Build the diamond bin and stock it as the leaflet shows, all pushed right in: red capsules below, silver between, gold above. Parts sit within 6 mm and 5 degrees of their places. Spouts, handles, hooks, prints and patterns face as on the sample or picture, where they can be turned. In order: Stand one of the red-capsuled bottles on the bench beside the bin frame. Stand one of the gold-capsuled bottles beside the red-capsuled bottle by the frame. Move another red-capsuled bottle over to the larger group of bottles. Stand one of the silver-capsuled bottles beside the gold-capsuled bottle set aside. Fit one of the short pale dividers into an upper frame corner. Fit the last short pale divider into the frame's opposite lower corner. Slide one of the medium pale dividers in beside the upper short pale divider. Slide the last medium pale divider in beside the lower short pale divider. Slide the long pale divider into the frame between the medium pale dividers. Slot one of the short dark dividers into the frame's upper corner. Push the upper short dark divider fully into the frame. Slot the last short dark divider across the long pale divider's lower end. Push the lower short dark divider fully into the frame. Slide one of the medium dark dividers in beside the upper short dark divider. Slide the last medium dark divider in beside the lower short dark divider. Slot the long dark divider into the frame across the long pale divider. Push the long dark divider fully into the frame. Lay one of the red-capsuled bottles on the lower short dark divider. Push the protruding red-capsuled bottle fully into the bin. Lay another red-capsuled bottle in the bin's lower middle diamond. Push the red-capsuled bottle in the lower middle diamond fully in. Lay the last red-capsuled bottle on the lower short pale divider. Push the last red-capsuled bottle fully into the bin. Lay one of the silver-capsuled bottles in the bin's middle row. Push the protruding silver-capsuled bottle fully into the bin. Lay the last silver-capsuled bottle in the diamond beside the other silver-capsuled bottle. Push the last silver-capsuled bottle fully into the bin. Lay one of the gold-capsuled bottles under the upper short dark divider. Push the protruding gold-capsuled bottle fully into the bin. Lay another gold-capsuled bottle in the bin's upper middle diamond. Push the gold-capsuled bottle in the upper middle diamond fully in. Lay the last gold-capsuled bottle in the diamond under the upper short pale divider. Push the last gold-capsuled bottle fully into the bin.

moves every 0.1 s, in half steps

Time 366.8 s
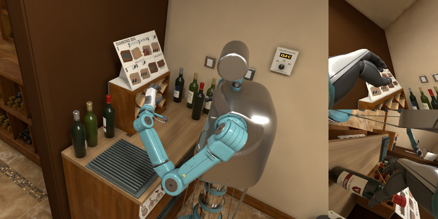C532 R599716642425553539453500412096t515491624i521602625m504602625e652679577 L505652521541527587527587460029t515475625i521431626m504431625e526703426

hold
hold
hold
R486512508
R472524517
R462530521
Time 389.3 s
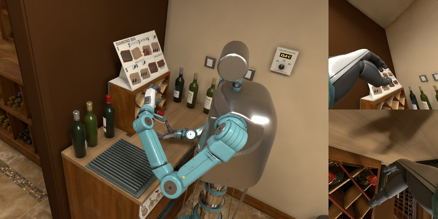C532 R509741578428457554436571470096t515491624i521602625m504603626e622708567 L504650517541529587529586458029t515475625i521431626m504431625e524701421

R454494475463498511500 L500498494
R451488478463498508500 L499498493499500499500
R451484481463496508500 L499496493
R451480481463494508500 L499496493499498499500
R449476482462494507500 L499496493
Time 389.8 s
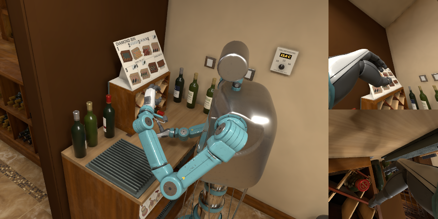C532 R496738572429472565432550447096t515491624i521602625m504603626e613712564 L504650515541529586530585457029t515475625i521431626m504431625e524701419

R448474484463494505500 L499498493500498497500
R446474482463492505500 L500498492
R446472485463492505500 L500498492499500499500
R448472487463494505500 L500496494499500499500
R448474487463494505500 L500496494
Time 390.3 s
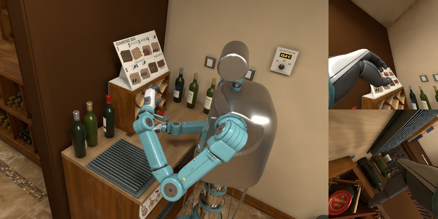C532 R482731568426492567434525430096t515491624i521602625m504603626e603714562 L504649513541529587532585457029t515475625i521431626m504431625e524700417

R448474484463494505500 L500498494499500499500
R446474485460494505500 L500500494
R445472487462494504500 L499498496499500499500
R442470487462498501500 L499498496
R441468488463502497500 L499498496
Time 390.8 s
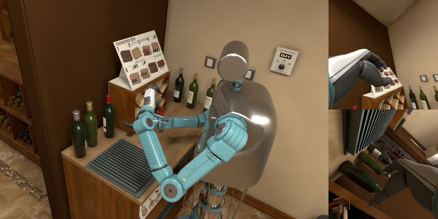C532 R467724564423512563436495423096t515491624i521602625m504603626e589712567 L504648512541530586533584456029t515475625i521431626m504431625e524700416

R439468489463506491500 L500500494499498499500
R441466491466508485500
R442468492471512481500 L500500497
R446470497476516476500 L499498496
R451470498481518471500
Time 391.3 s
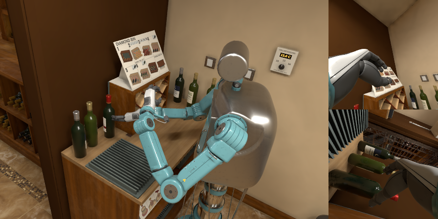C532 R451717562434541563427484434096t515491624i521602625m504603626e568705572 L503648511540530587533583456029t515475625i521431626m504431625e524700414

R455472499483518469500 L499498496
R459476501486518469500 L501498496500500497500
R463482505489518472500 L501500496
R466496514493514479500 L499500496
R473508521495508486500
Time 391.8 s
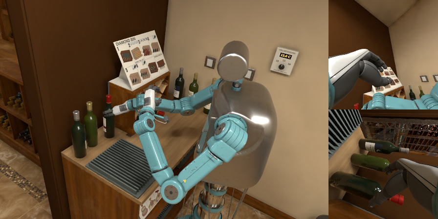C532 R441713563458562566415498448096t515491624i521602625m504603626e548694567 L503648510540529587535583456029t515475625i521431626m504431625e524700414

R484510515
R494504506
L501500499
hold
hold
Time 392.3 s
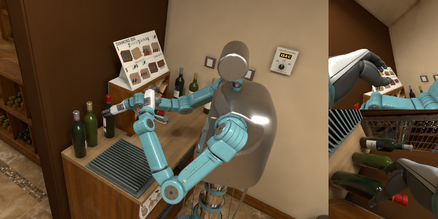C532 R439714565461564566414500449096t515491624i521602625m504603626e546692566 L503648509540529587535583456029t515475625i521431626m504431625e524700413

hold
R493514515
R484526530
R480534537
R478536538
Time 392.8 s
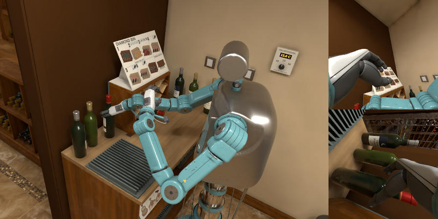C532 R436720571461565566414500449096t515491624i521602625m504603626e545691567 L503648509540529587535583456029t515475625i521431626m504431625e524700413

R478536538
R477534536
R480532534
R483528528
R490518518
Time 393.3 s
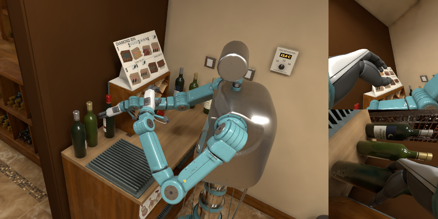C532 R431728580461564566414500449096t515491624i521602625m504603626e541686566 L503648509540529587535583456029t515475625i521431626m504431625e524700413

hold
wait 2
Rt500503500i500497500m500498500
Rt500505500i500495500m500496500
Rt500505500i500495500m500496500
Rt500505500i500496500m500496500
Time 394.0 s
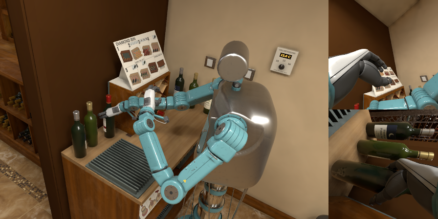C532 R430729580461564566414500449088t515496624i521597626m504599625e540686566 L503648509540529587535583456029t515475625i521431626m504431625e524700413

Rt500505500i500496500m500495500
Rt500505500i500496500
Rt500505500i500496500m500495500
Rt500505500i500496500m500495500
Rt500505500i500496500m500495500
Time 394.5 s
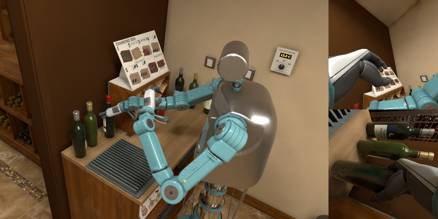C532 R430729580461564566414500449074t515503624i521591626m504593625e540686566 L503648509540529587535583456029t515475625i521431626m504431625e524700413

Rt500505500i500496500m500495500
Rt500505500i500496500m500495500
Rt500505500i500501500m500495500
Rt500499500m500495500
Rm500495500
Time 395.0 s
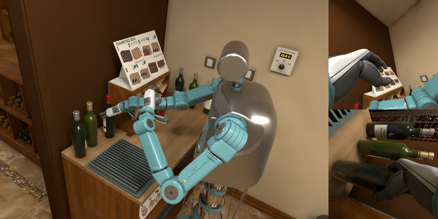C532 R430729580461564566414500449066t515507624i521590625m504585626e540686566 L503648509540529587534583456029t515475625i521431626m504431625e524700413

Rm500495500
Rt501516499i500490500m500495499
Rt502533495i500479499m500491498
Rt504546489i499472497m500486497
Rt503543490i499472497m500485497
Rt504544488i499470495m500483496
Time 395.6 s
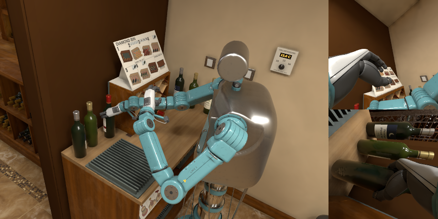C532 R431729580461564566414500449060t515511624i520588625m503583625e540686566 L503648510540529587534583456029t515475625i521431626m504431625e524700413

hold
Rm501483496
hold
R500496497
R500478497
R501458496
R507434487501496499500 L501498499
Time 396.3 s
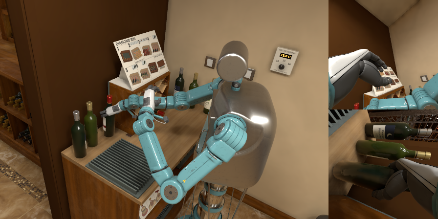C532 R431724580461565566414501448059t518511624i522588625m504581625e541686567 L503648510541529587535583456029t515475625i521431626m504431625e524700413

R524422473503490497500t499542488i499469495
R550426451504484493500
R569438436506478489500
R574444430507474487500
R576450429507474487500
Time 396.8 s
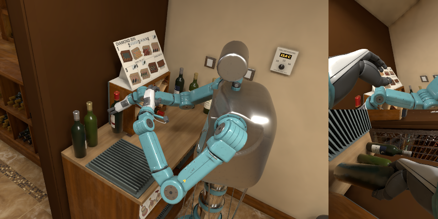C532 R446709565455565561426511434058t517512624i523588625m504580625e549690576 L503648510541529587535583456029t515475625i521431626m504431625e524700413

R577452430507476487500
R580456433510476487500
R587462440514476486500
R594470447519476485500
R601486460523480483500
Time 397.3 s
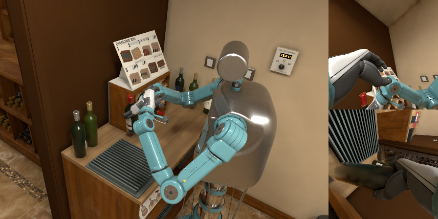C532 R469701550449563559445529422058t518512624i523589625m504581625e554691581 L503648509541529587535583456029t515475625i521431626m504431625e524700413

R605500473527484485500t498542488i498468495
R605516493533488488500
R603530508535494491500
R597542522535498491500
R592550534537500492500
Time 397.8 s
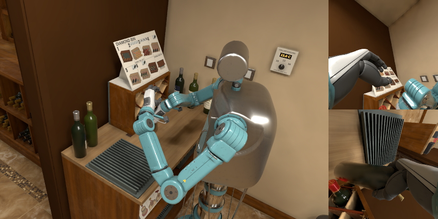C532 R496708551449547572455556430057t518513624i523589625m504581625e565693588 L503648509541529587535583456029t515475625i521431626m504431625e524700413

R586554542540502495500
R583558542540502495500
R581558543538502496500t497540488i498467495m502485496
R581556546538500496500
R580552550538496496500
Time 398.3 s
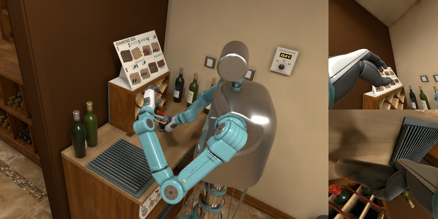C532 R518724564449521584456577454054t517515624i522589625m505580625e582694595 L503648509540529587535583456029t515475625i521431626m504431625e524700413

R577548553538492496500
R571544556537488498500t496537489
R566538559535484499500
R560530559533478499500
R552522559528474498500
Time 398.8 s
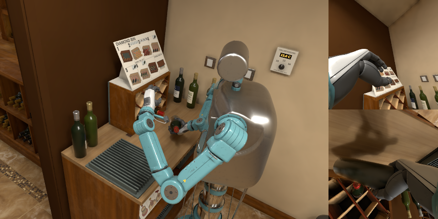C532 R536735579437496577462588473054t516516623i521589625m505580625e599686605 L503648510540529587535583456029t515475625i521431626m504431625e524700413

R542512557525470497500
R533506554523468497500
R528502551520468497500
R523498550518466496500
R521496550518466496500
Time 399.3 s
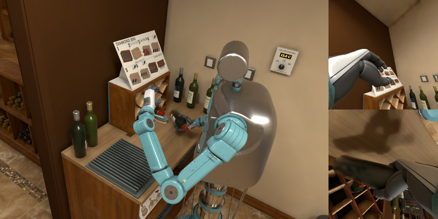C532 R543737593416486553471593477053t516516623i521588625m505580625e608669613 L503648510540529587535583456029t515475625i521431626m504431625e524700413

R521496550518466499500
R521496550518466499500
R521494550518466499500
R519494551518466499500
R519494551520464497500
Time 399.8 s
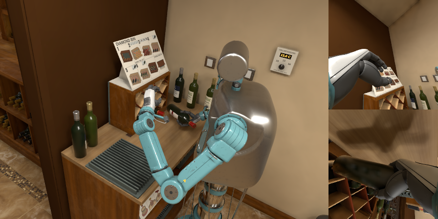C532 R548737606404482521478596482053t516517623i521588625m505580625e612655617 L503648510540529587535583456029t515475625i521431626m504431625e524700413

R519496551520464497500
R518496550518466499500
R518494550518466499500
R518494550521466499500
R515494550521466499500
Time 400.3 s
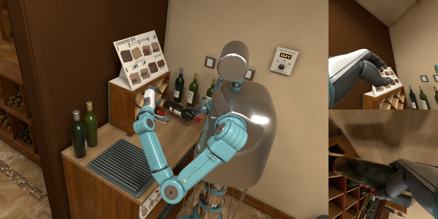C532 R553737618402484486485598490053t515517623i521589625m505580625e613649617 L503648510540529587535583456029t515475625i521431626m504431625e524700413

R509494550518468499500
R491494545514478500500
R477496536510488502500
R480494520
R493494507t499535490i500469496
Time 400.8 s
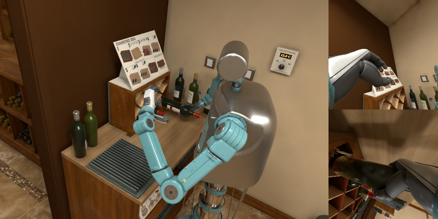C532 R551737627405486471487599494053t515517623i521589625m505580625e611652617 L503648510540529587535583456029t515475625i521431626m504431625e524700413

hold
Ri500468496
Ri500467495
hold
hold
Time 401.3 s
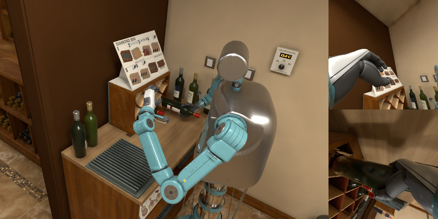C532 R551737627405486471487599495053t515517623i521588625m505580625e611652617 L503648510540529587535583456029t515475625i521431626m504431625e524700413

R500496497504498504500i499468496m500485496
hold
R494496497503502500500
R483496494501504499500
R482496493501504499500
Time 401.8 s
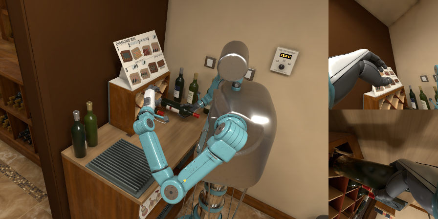C532 R549738626405487473488599494053t515517623i520589624m505580625e611652617 L503648510540529587535583456029t515475625i521431626m504431625e524700413

R489496494
hold
R500494500
hold
hold
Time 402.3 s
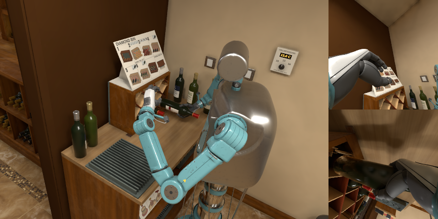C532 R548738626404488473489599494053t515517623i520589624m505580625e611651617 L503648510540529587535583456029t515475625i521431626m504431625e524700413

hold
R499494501
R496494504
R490494507503502503500
R489496506
R489496506
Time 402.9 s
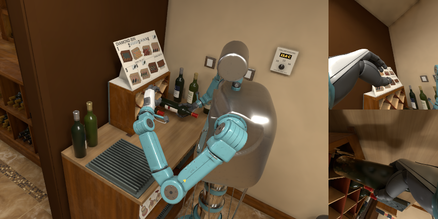C532 R547738627404487474489599494053t515517623i520589624m505580625e611652617 L503648510540529587535583456029t515475625i521431626m504431625e524700413

R491494506
R490494507
R489494506
R490496504
R494494503
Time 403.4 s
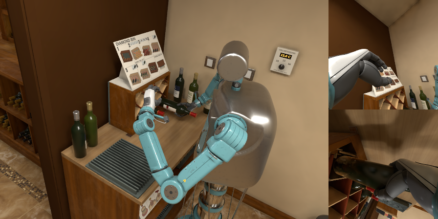C532 R544738629404487474489599494053t515517623i520589624m505580625e610653617 L503648510540529587535583456029t515475625i521431626m504431625e524700413

hold
R499494501
hold
hold
R489494506
R474496514
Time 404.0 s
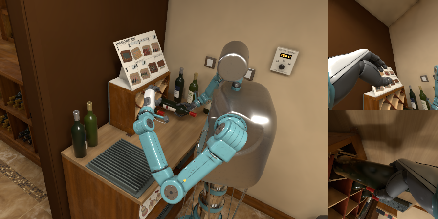C532 R543738630404487474489599494053t515517623i520589624m505580625e610653617 L503648510540529587535583456029t515475625i521431626m504431625e524700413

R463496522
R459496526
R457496528
R457494528
R459494526
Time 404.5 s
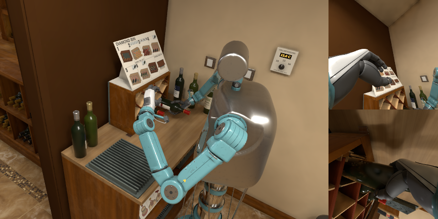C532 R533738637404487474489599493053t515517623i520589624m505580625e606659617 L503648510540529587535583456029t515475625i521431626m504431625e524700413

R459496526
R459496526e465524498
R457494528506500503500e463522497
R459494526
R464498521t498535490i501467496m500485496
